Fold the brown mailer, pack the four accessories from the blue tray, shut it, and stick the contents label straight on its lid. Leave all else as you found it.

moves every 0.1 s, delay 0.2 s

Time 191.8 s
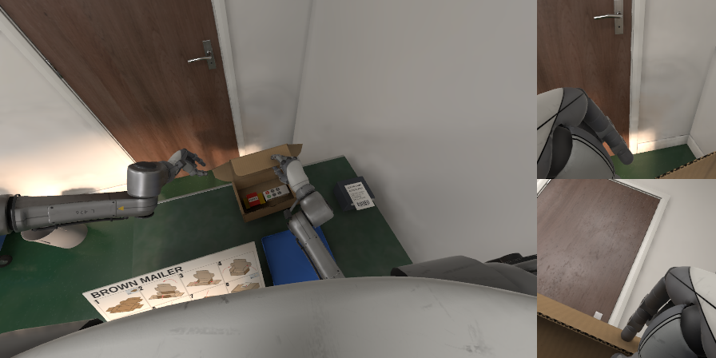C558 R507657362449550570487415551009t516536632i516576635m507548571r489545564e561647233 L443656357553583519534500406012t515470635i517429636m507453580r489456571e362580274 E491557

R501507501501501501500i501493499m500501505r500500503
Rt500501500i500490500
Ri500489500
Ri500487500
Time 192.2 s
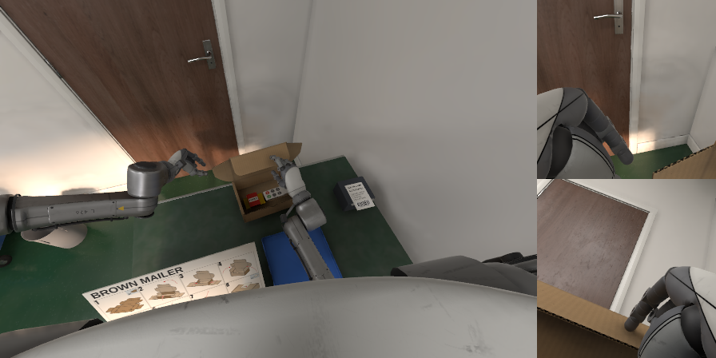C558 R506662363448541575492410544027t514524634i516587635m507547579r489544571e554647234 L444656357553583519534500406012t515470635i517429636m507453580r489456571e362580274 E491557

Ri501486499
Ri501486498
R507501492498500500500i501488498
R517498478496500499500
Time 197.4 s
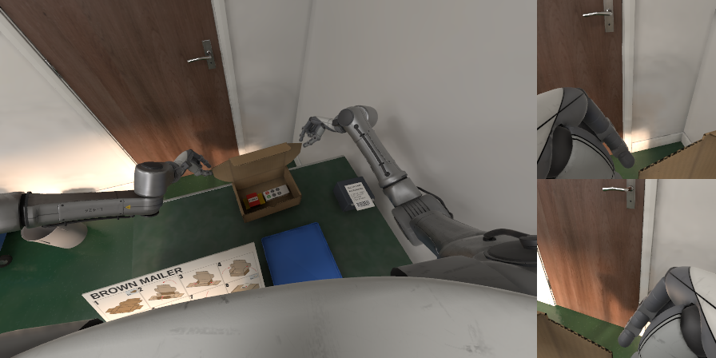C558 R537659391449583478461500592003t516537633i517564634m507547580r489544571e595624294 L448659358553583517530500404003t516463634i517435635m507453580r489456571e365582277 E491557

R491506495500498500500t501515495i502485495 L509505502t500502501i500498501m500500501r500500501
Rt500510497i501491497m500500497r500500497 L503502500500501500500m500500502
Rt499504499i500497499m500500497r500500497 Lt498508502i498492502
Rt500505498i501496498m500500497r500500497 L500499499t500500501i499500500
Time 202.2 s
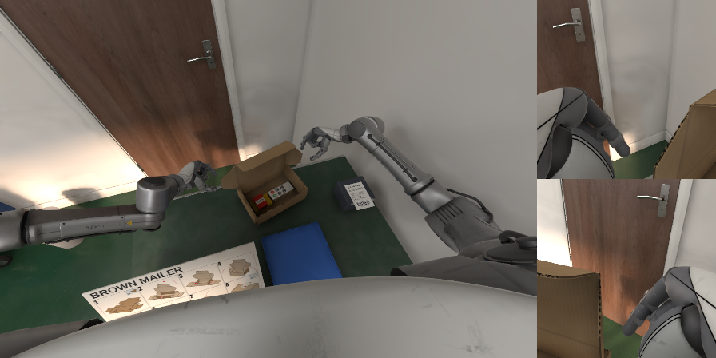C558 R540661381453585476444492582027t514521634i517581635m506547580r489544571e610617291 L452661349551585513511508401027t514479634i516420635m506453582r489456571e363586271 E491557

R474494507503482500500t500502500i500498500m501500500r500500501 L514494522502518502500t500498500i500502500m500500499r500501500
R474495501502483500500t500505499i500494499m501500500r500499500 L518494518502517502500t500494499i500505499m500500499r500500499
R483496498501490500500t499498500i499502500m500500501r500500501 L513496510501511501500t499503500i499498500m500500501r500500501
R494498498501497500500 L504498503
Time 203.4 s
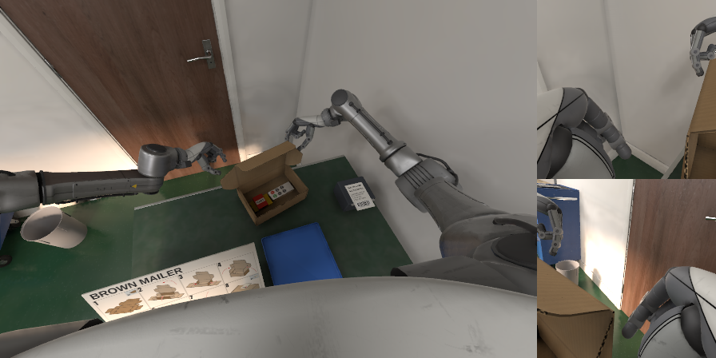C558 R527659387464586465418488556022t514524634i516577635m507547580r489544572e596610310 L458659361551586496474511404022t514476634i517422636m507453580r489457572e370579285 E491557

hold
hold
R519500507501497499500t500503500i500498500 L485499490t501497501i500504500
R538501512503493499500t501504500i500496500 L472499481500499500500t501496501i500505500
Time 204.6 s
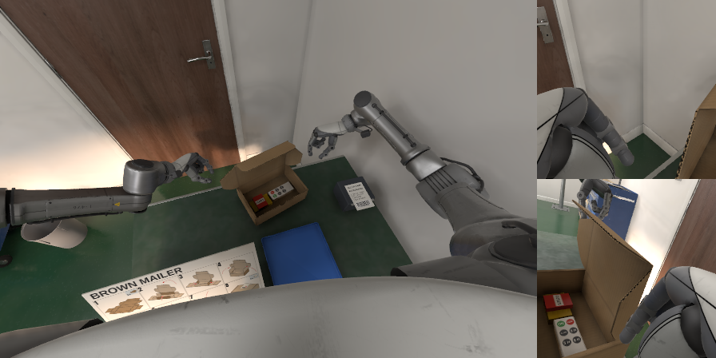C558 R548663376479594473404485522011t515531634i517570635m507547580r489544572e606609304 L449659351552585501497503400010t516468633i517431635m507453579r489457570e362577276 E491557

R474511466509483498500i500496500 L504499489495487499500
R469512471508483498500t500503500i500495500 L505499489495487499500
R465512474508483498500t500503500i500495500 L505500489494487500500
R463511476509483498500t501503500i501495500 L504500490494487500500
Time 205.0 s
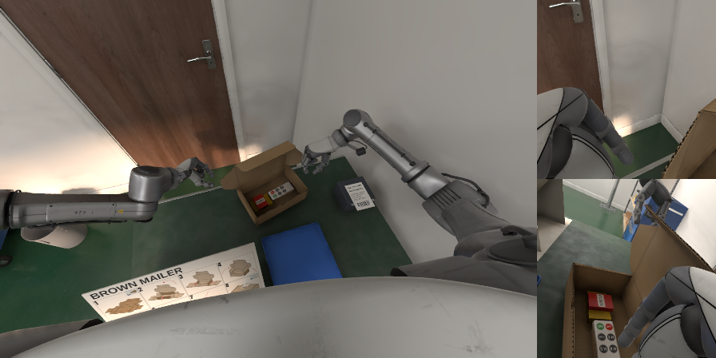C558 R541669361488598482401487495005t516534634i517565635m507547580r489544572e609614296 L451659346553585504517495402012t515469634i516430636m507453580r489457571e362577276 E491557

R462512476509483498500t501503500i501495500 L505500490495487500500e505503507
R464515476508484498500t501503501i501495500 L505500490495488499500
R469527479506488499500t500503501i500496500 L503499493497493500500
R475539484504493499500t501504500
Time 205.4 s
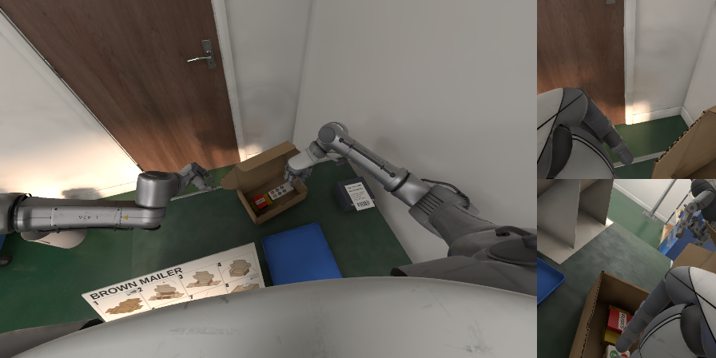C558 R525675351495600493405493469000t516538634i518559636m507547580r489544572e603618296 L453659342552585508536486408012t515469634i516430636m507453580r489457571e364578278 E491557

R482546488502497500500t501506500 L501499499
R488547491t500502499i500498499 L501499499500500500500
R494540494t501508497i501492497m500500499r500500498 L501499499
R499530497t501504499i501497499m500500497r500500497
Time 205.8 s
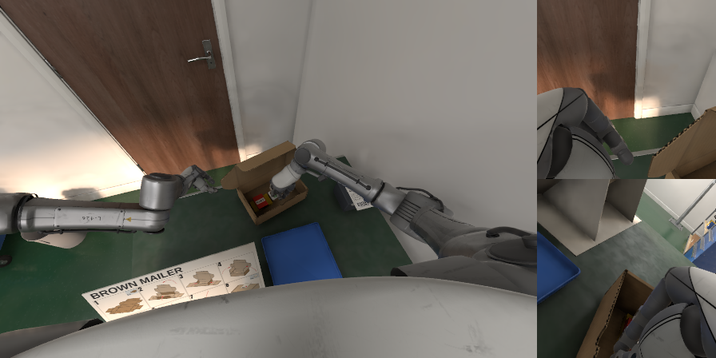C558 R514690344497600498410497456000t517541635i518555636m507547580r489544572e593624295 L453659341552585509542484411012t515469634i516430636m507453580r489457571e365579278 E491557

R501520499t501506499i500499500
R501513499
R500509499t501504499i500501500m500500501
R500512499t503513496i502490496m500500499
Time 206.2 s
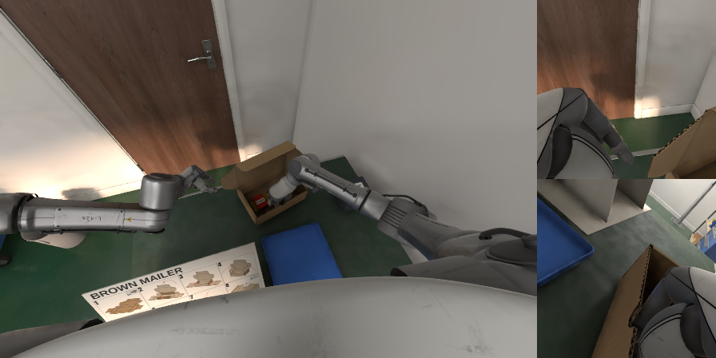C558 R512705343497600498410496456000t517541635i518553635m507547577r489544569e587628294 L454659341552585509542484411012t515469634i516430636m507453580r489457571e365579278 E491557

R500513499t504522491i504480491m500500497r500500497
Rt505523490i504478489
Ri504479490m500500497r500500497
Ri504478490m500500497r500501497
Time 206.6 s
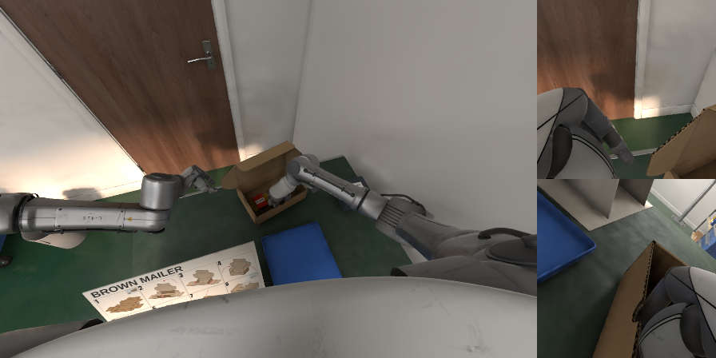C558 R512705345498600499410498457000t517544634i518555635m507547576r489544568e586628296 L453659342552585509542484411012t515469634i516430636m507453580r489457571e364579280 E491557

Rm500500497r500501497
Rm500500497r500501497
Rm500500497r500501497
Rt503523491i504478490m500501497 L500499501
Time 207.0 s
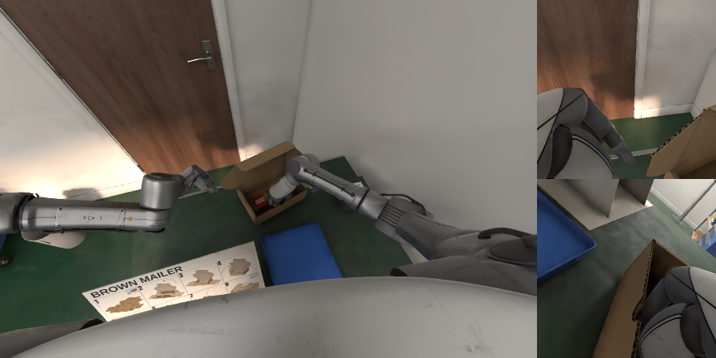C558 R512705345498600499410498457000t518544634i519554635m507547572r489545564e586628296 L453659342552585509542484411012t515469634i516430636m507453580r489457571e364579280 E491557

Rt503523491r500501498
Rt502523491r500501499
Rt502523491m500501499
Rt502523491
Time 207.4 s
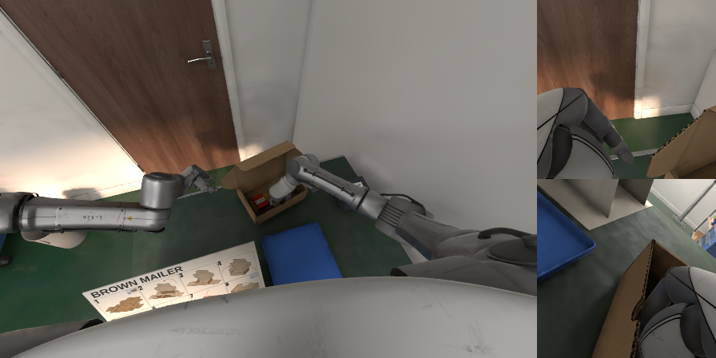C558 R512705345498600499410498457000t518544634i518554635m507548568r489546560e586628296 L453659342552585509542484411012t515469634i516430636m507453580r489457571e364579280 E491557

Rt502523491 L504501504500498500500t500496500i500504500
Rt502523491 L511505511500496500500t500497499i500503499
R499512497t502523491 L516507516500494500500t501490497i501510497m500500498r500500498
Rt502523491 L518508519500493500500t500498500i500502500m500500501r501500500
Rt502523491 L514506514500495500500t499498500i500502500m500500501r500499500e517510515
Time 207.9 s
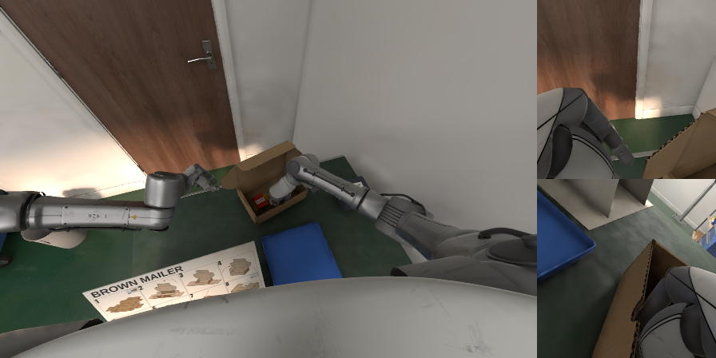C558 R512705345498600499410498457000t518544634i518554635m507549567r489546560e586628296 L456660344552585510544484412008t516467634i517432635m507453580r489457571e367581282 E491557

Rt502523491 L507503506t500492498i501509497m500500498r500499498
Rt502523491 Lt500502501i500499501m500499500r500500501
Rt502523491 Lt499502501i499497501m500500501r500501501
Rt504520492i504479491 Lt500496499i501503499m500500499r500500499
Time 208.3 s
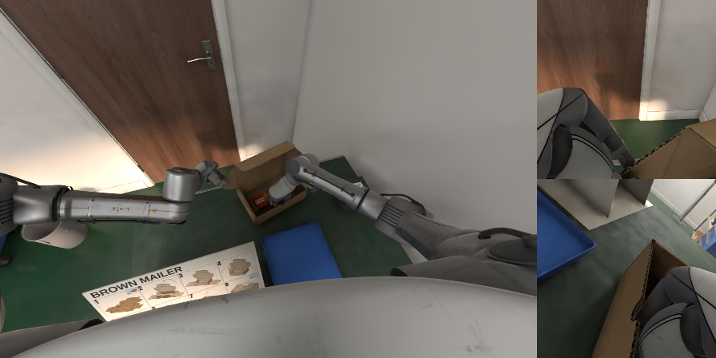C558 R512705344498600499410498457000t518545634i518554635m507549567r489546560e585628295 L461663350551585514550484415000t517461633i517439634m507453580r489456570e373586287 E491557

Rt504518492i504482492m500500501 Lt502484494i503516494m500500496r500500497
Rt502511496i502489496m500499501r500500501 Lt499502501i499497501m500500501r500500501
Rt504518492i504483492m500499502r500499502 Lt499502501i499496501m500500502
Rt504521491i504479490m500500501r500500501 Lt500493498i501504498m500500499r500500499
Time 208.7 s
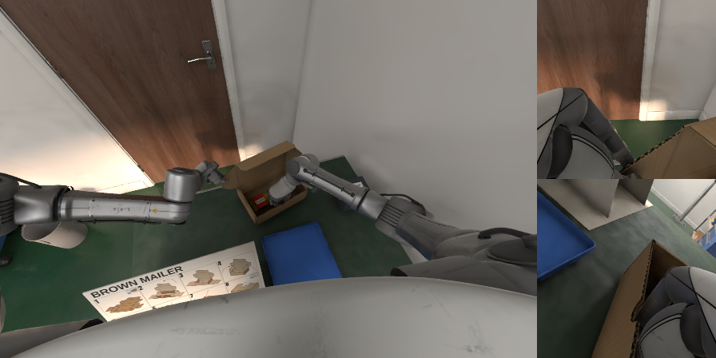C558 R512705344498600499410498457000t517544634i518554635m507549568r489546560e586628296 L461663350551585514550484415000t517458632i518442633m507453578r489456569e373586287 E491557

Lt502482494i503516494m500500496r500500497
Rm500500499r500501499 Lt502482493i503517493r500500497
Rt504522491i504479490 Lt501484494m500500497r500500497
Rm500500499 Lt501484494m500500497r500500497
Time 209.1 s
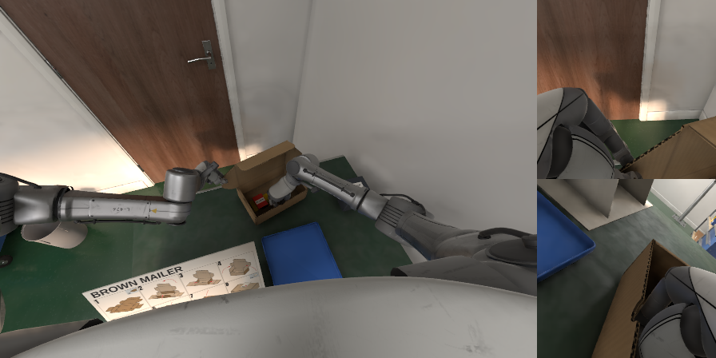C558 R512705344498600499410498457000t517544634i518554635m507548569r489546561e586628296 L461663350551585514550484415000t518457632i518441633m507453577r489456569e373586287 E491557

Lt501484493m500500497r500500497
Ri504478490 Lt501484493m500500497r500499497
Rt502523491 Lt501484493m500500497r500499497
Rt502523491 L501500499500496500500t501484493i502516493m500500497r500499497
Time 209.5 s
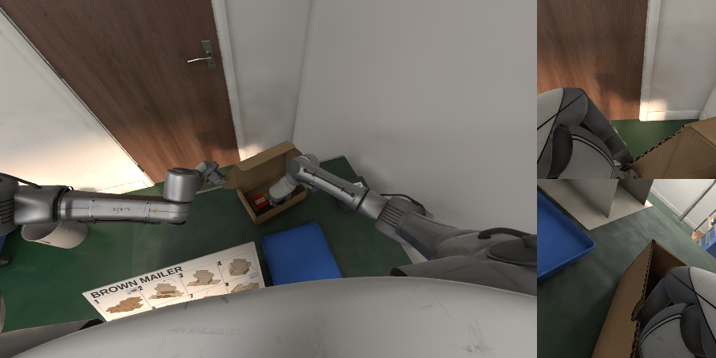C558 R512705344498600499410498457000t517544634i518554635m507548568r489547561e586628296 L461663350551585514550484415000t518456633i519442633m507453573r489456565e373586287 E491557

Rt502523491 L502500498500490500500t501484493m500500497
Rt502523491 L504500497500486500500t501484494m500499498r500499498
Rt502523491 L505500496500484500500t501484494m500499498e513524497
Rt502523491 L507500495500484500500t501484493r499498499e516532493
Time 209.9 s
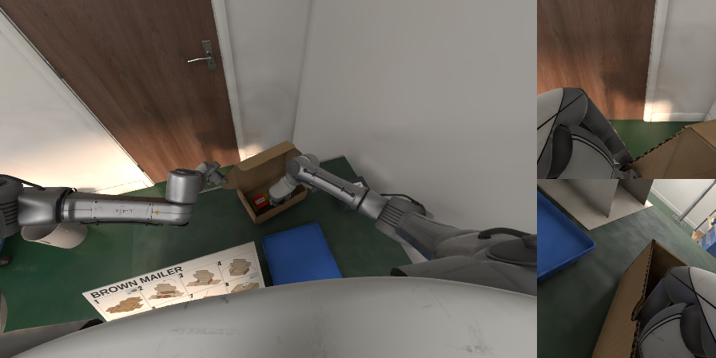C558 R512705344498600499410498457000t518544634i518554635m507548568r489547561e586628296 L461663349550585518556484419000t518456632i518442633m507452569r489455561e374588287 E491557

Rt502523491 L510500495500484500500t501483493e520536491
Rt502523491 L513500494500484500500t501484493e525538491
Rt502523491 L516501494500485500500t501484493e529539491
Rt502523491 L518501494500486500500t501484493e533538492
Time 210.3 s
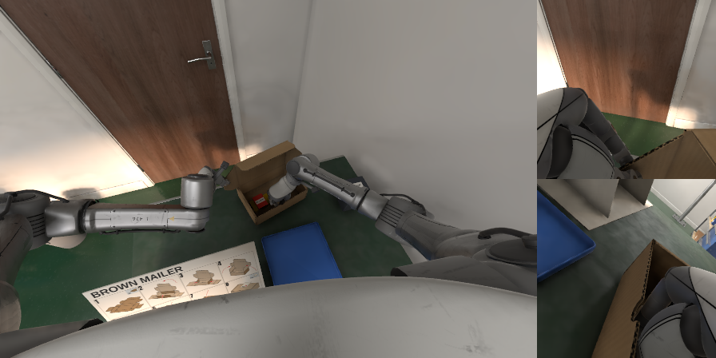C558 R512705344498600499410498457000t518544634i518554635m507548568r489547561e586628296 L464663348545585528573483434000t518456632i518442633m507451568r489453560e380600284 E491557

Rt502523491 L520501496500488500500t501484493e535535492
Rt502523491 L518500496500493500500t500492497i501508497e529527492
Rt502523491 L515499495500499500500t500499500i500501500e517517493
Rt502523491 L512498495501504500500t500501500i500501500e508510494
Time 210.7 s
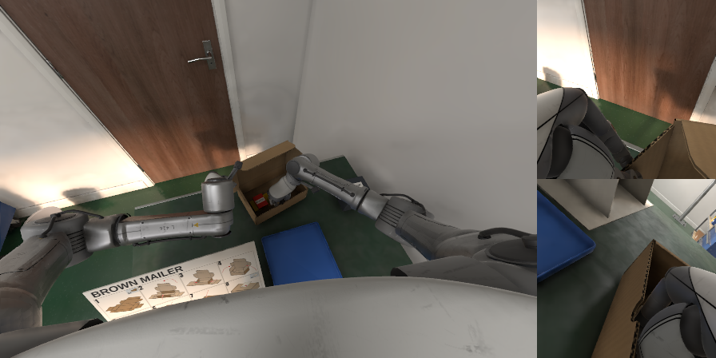C558 R512705345498600499410498457000t518544634i518554635m507548568r489547561e586628296 L470663345538585537585483450000t518456633i518442633m507451568r488453560e393616280 E491557

Rt502523490 L511497494501506500500i500501499e504507494
Rt502523490 L512498496500509500500e501502497
Rt502523490 L515499499500514500500t500500499i501504498e496495503
Rt502522491 L517499504500517499500t499505500i501503498m500500501e494490509
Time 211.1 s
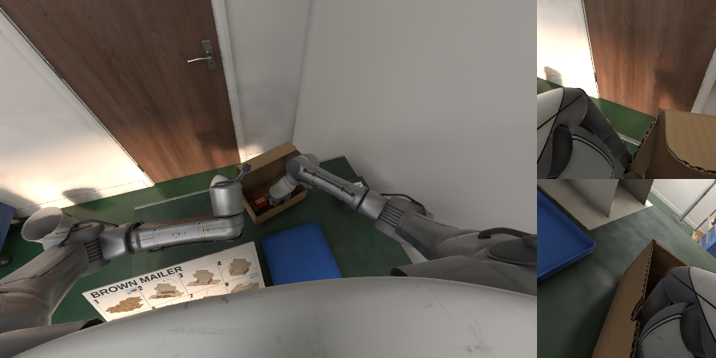C558 R512705344498600499410498457000t518545634i518555635m507548568r489547561e586628296 L474662343538585536584484448000t517458633i517435635m507451568r488453560e397621277 E491557

Rt502522491 L519499508500517499500t498511500i501499498m500500502r500502505e496489512
Rt502523491 L516499509500513499500t498514500i501496499m500501508r501503507e498491511
Rt502523491 Lt498510501i500492500m500501505r501503507
Rt502522491 L494501497502506500500t500503501m500501507r500501506
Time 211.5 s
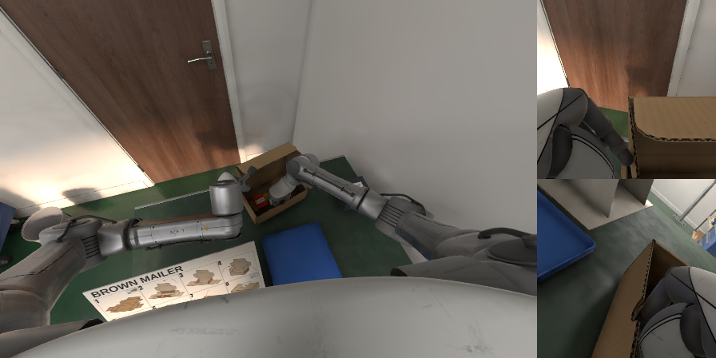C558 R512705345498600499410498457000t518545634i518555635m507548568r489547561e586628296 L482662344545585527571484432007t516465633i517431634m507452568r488454561e396618280 E491557

Rt502522490 L479501489504512501500t500502500i500493500m499500506
Rt502522491 L469501485505516502500t499504500i500491501r500500503e457479481
Rt502522491 L466499486506518502500i500491501e454473480
Rt502522491 L467498489506519502500i500497501m500500501e457470479
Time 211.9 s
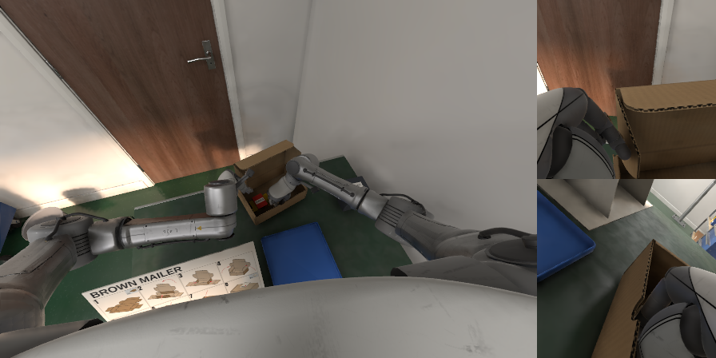C558 R512705344498600499410498457000t518545634i518555636m507548568r489547561e585628296 L479662342547585523562487422021t514475634i517423634m507453578r489456570e389615278 E491557

Rt502523491 L468498493506518502500i500503500e461469480
Rt502523491 L471497502506518502500i500505500
Rt502523491 L476496514506519503500
Rt502523490 L484495524506519503500t500498500
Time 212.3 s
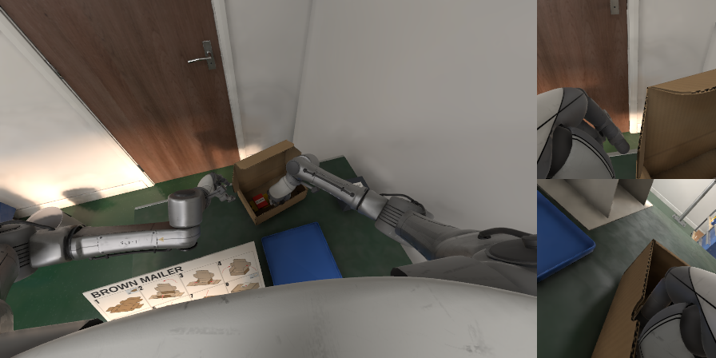C558 R512705345498600499410498457000t518545634i518555635m507548568r489547561e586628296 L466662337549585518539496408028t514479634i517416635m506453580r489457571e372603270 E491557

Rt502523490 L492496530506518502500t500499500
Rt502523490 L503496530506518502500t500493499i500507499m500500499r500500499
Rt502522490 L514496528506518502500t500499500i499501500m501500500r500501500e509489526
Rt502522491 L516497522505514502500t500498500i500502500m500500501r500501500
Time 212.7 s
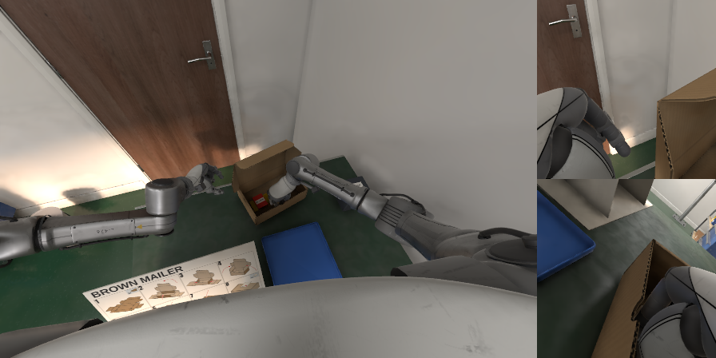C558 R512705345498600499410498457000t518545634i518555635m507548568r489547561e586628296 L459660346550586512512506401026t514478634i517419635m506453580r489457571e366592271 E491557

Rt502523491 L509498511t500502500i500499500m500500501r500500501
Rt502523491 Lt500501500r500499500
Rt502522491
Rt502522490
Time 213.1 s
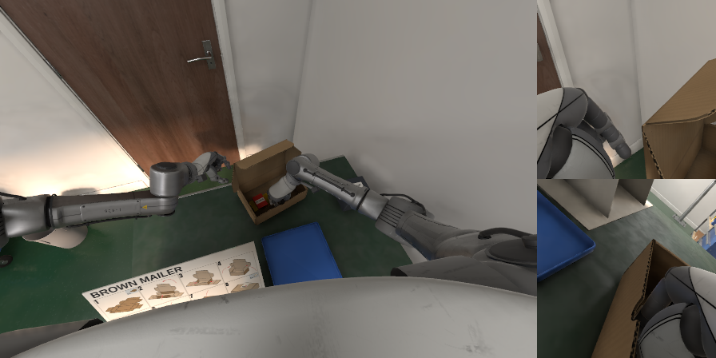C558 R512705344498600499410498457000t518545634i518555635m507548568r489547561e586628295 L464659354549587507492513401022t514475634i517422635m507453580r489457571e369589279 E491557

R500501497t502520492i504480491m500500501r500499500
R500480498t500509496i501491496m500499505r500498504
R504459501499502501500t500501499i500501499m500500506r500499507
R511449504497506501500t499494500i499510501m500498509r500498509
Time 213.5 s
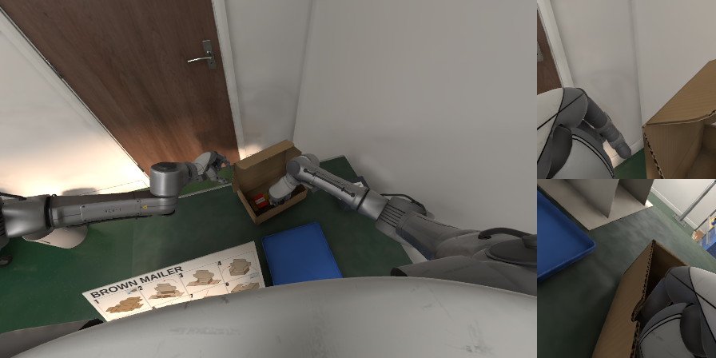C558 R512705344498600499410498456000t518544634i518555635m507548568r489547561e586628295 L464659354549587508493513401023t514476634i517422635m507453580r489456571e369589279 E491557

R517451507494509502500t499491500i499511500m500499508r500498507
R522453512492511502500t498488501i499512500m500499504
R528460518491513501500t498490501i499509500m500501502r500500501
R534469523491514501500t499494500i499506500
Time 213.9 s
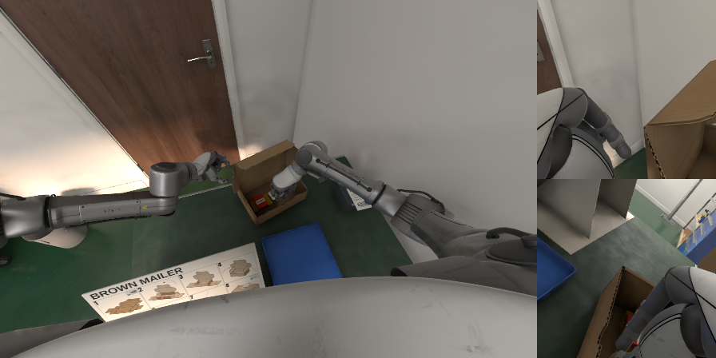C558 R516686345496600495407495464000t517539634i517563636m507546579r489544570e596623295 L464658353549587508493513401023t514476634i517422635m507453580r489456571e369589278 E491557

R538476526491514501500
R540481527491513501500
R540483528491513501500t500498500i500502500
R538484530492513501500t499495500i500505500
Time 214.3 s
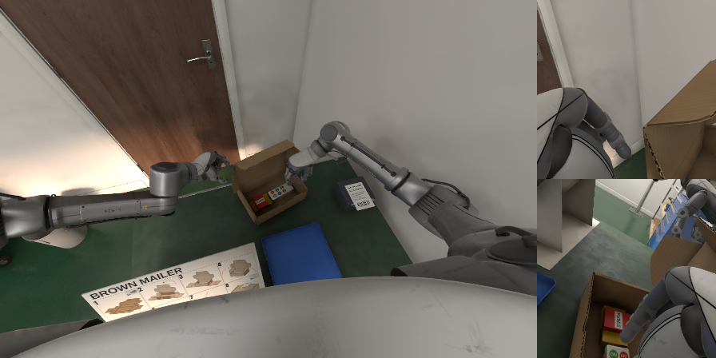C558 R529672354492598484402490484013t515530634i516571635m507547581r489543571e605617297 L464659353549587508493513401023t514476634i517422635m507453580r489456571e369589278 E491557

R532485536492513501500t499493500i500507500
R521488543492514501500
R509490547492514500500
R498491548491514500500
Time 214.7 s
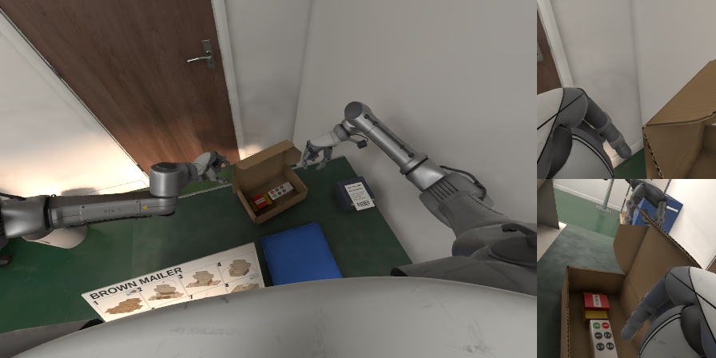C558 R545665367486595473401487505020t514525634i517576635m507547581r489543571e607610302 L464659353549587508493513401023t514476634i517422635m507453580r489456571e368589278 E491557

R484490542492514500500t500498500i500502500
R468491532493514500500
R458493517493513500500t500499500
R453494501493513500500
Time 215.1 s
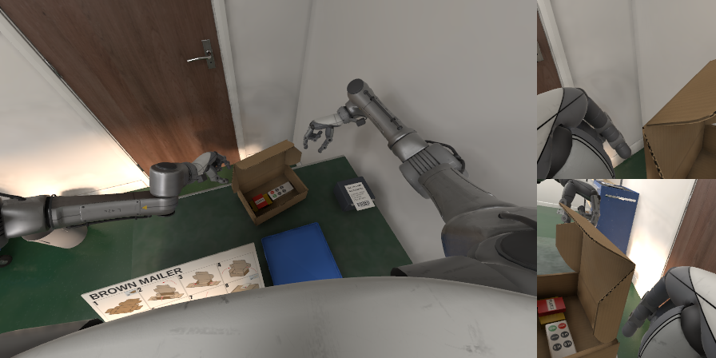C558 R545661387477590464405487528025t514522634i517579635m507547581r489543571e595603316 L464659353549587508493513401023t514476634i517422635m507453580r489456571e369589277 E491557

R462496493495511500500
R481498493498506500500
hold
hold
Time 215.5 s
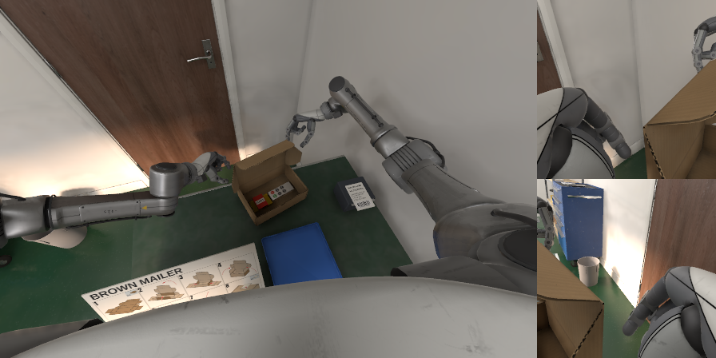C558 R528658391470586459412491546027t514521634i517581635m507547581r489543571e588605318 L464659353549587508493513401023t514476634i517422635m507453580r489456571e369589277 E491557

hold
hold
hold
R500499497
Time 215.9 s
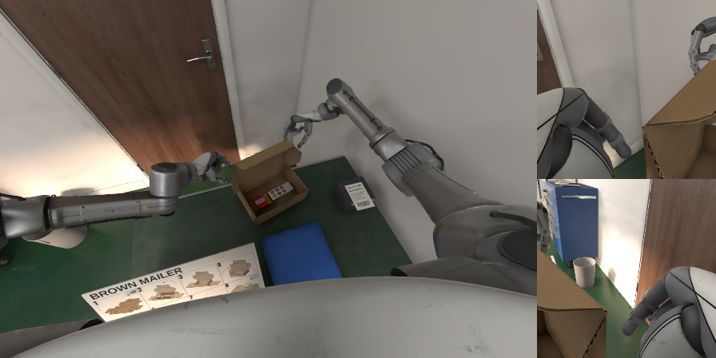C558 R526659390469586459412491547027t514521634i517581635m507547581r489543571e588605318 L464659353549587508493513401023t514476634i517422635m507453580r489456571e369589277 E491557

R500499497
hold
hold
R496499491501497501500t500502500i499499500 L507499502500503500500
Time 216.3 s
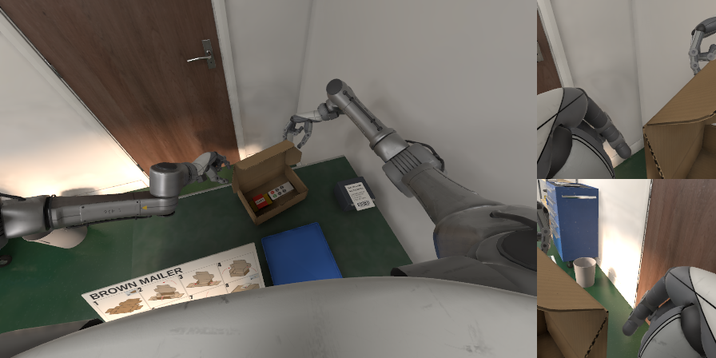C558 R526658390469586460412491547027t514521634i517581635m507547581r489543571e588606317 L464659353549587508493513401023t514476634i517422635m507453580r489456571e369589278 E491557

R492499484501494501500t500503500i500497500m500500499 L514499504499505499500
R490499484t501510499i501490499m500500497r500500498e500502498 L517499505499502499500
R489499488500498500500t500502500i500498500m500499500r500500501e499501499 L518499505499498499500t500499500
R487499490501498501500t500502500i500498500m500500501r500500501 L517499507t500498500i500501500
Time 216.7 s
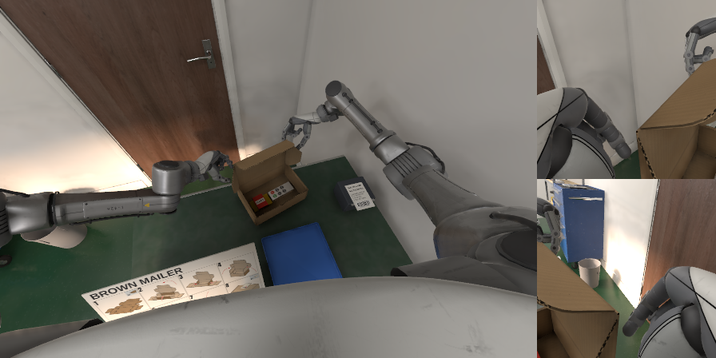C558 R524659387470586459410490543025t514523634i516580635m507547580r489543571e589607316 L467659354550586505489512401023t514476634i517422635m507453580r489456571e371589280 E491557

R487500490502497501500t499497500i499503500 L516500507500501501500t501492499i501507499m500500498r500500498
R495502487504496501500 L514502498503502503500t501486497i501512498m500500496r500500497
R504505482507497502500 L513504488506502505500t501489498i501507499r500500497
R509506478509498503500 L514505482507502507500t500501500i499495501m500500502r500500502e508512500
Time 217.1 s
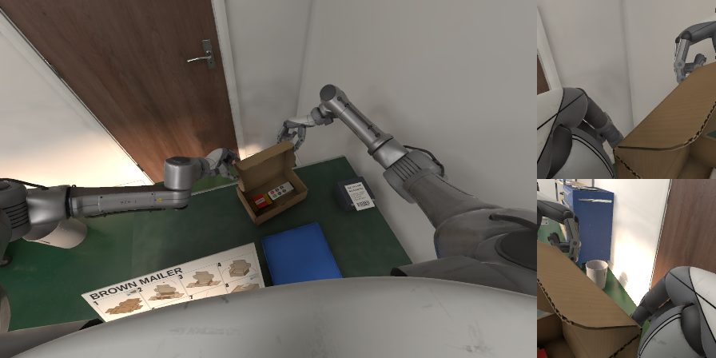C558 R519659383471587459409489540021t514525634i516577635m507547580r489543572e589609315 L474659357550586505490511401022t514477634i517424635m507453580r489456571e375590286 E491557

R510505478508498503500 L514506481507502507500t499503501i498492502m500500502e508510501
R506504486505498503500 L509504488t499503501i498493501m500500502
Rt500502501 L503502495501501501500i500499500m500500501
R499500500500500500500t500502500
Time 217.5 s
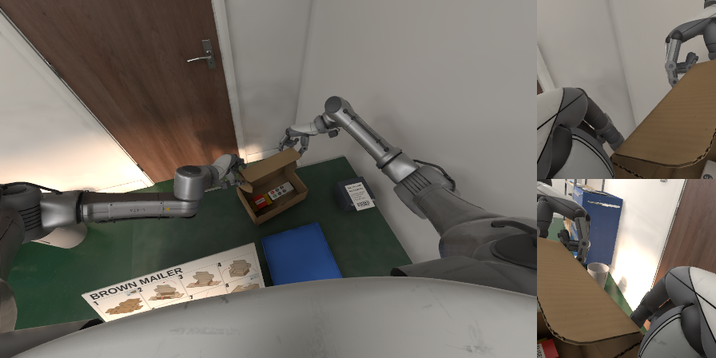C558 R522661376470590468408482534024t514522634i516578635m507547580r489544572e596614306 L479661351543590511486519403021t514476634i516423635m507453579r489456571e378595285 E491557

Rt501508499i501494499m500500499r500500499 Lm500500502
Rt500502499i500499500m500499500r500500499 Li500501500
Rt500502500m500500501r501500500 Lt500498500
R502500496501500501500t500501500i500502501r500500501 L502501497501500500500
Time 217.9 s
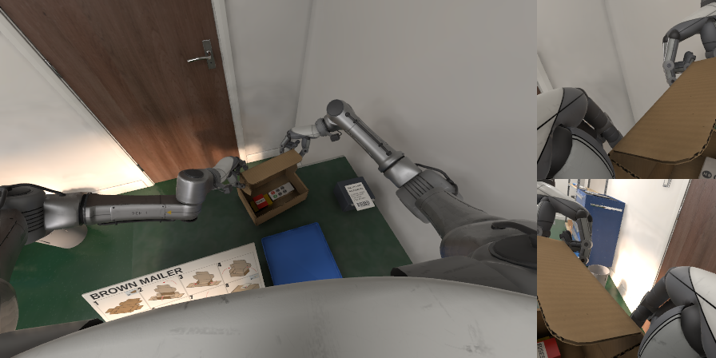C558 R522662375470590469408480533023t514523634i516577635m507547580r489544571e597614305 L480662350542590512485520403024t514478635i516422635m507453580r489456571e379595285 E491557

R505505490504500502500t500501500 L506505492503501502500t500498499m499499501
R509509485506500502500t500500499i500502500 L510509487506502505500t500499499i500499500
R511512482508500503500t500500499 L511512484507502506500
R510514482509500504500t500499500i500501500 L511514484508501506500t500500499i500498500m500500499
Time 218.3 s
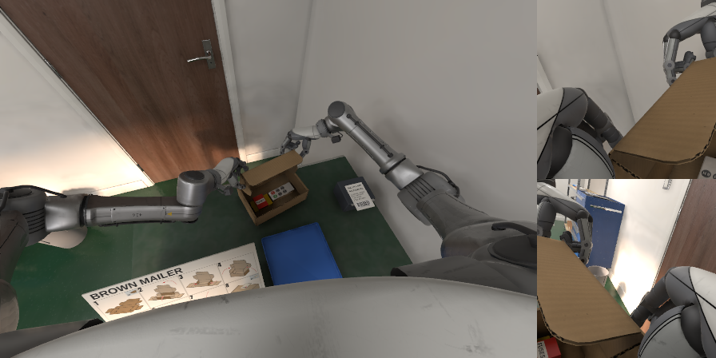C558 R523663373468591472408478533024t514523634i516579636m507547580r489544572e599616302 L481663349541590513484521404024t514478634i516422636m507453581r489456571e379596284 E491557

R508516484509500504500t500499501i500501500 L510517485508501505500t500501500i500498500
R507518485508499505500t500499501 L509518486508501505500e512521492
R506519486508499505500 L508519487509500505500e513520492
R507516490508500505500t500498500i500501500 L506518489507501505500t500501500i500497499e511516493
